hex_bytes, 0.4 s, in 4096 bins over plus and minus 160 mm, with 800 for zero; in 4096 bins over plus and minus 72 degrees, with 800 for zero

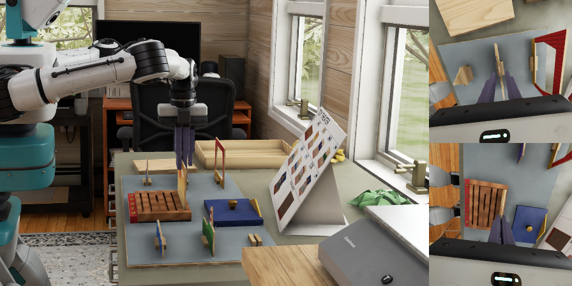R -77 448 1670, 1 100 0, 99 -1 17, 3. L -82 505 1919, 0 100 0, 99 0 16, 26. Base. Camera 585, 1 22 97, 100 -3 0

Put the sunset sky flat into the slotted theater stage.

8027FF8077FD7FD802CC1801801808800800800FFF800800800
